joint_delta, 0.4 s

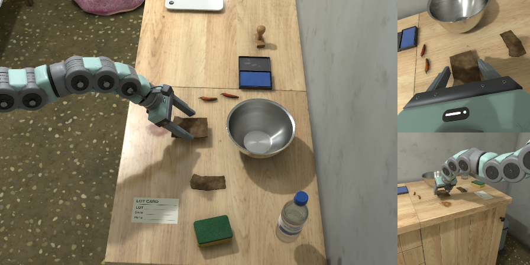R joints 57 4 4 20 -9 -19 28, 326 -575 44, 10 -66 -75, -99 -15 0, 80. Torso joints 515. Base. Camera -468 -766 1187, 56 11 -82, 21 -98 1

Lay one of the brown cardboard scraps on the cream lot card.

R502499501503504498497493 B500500500
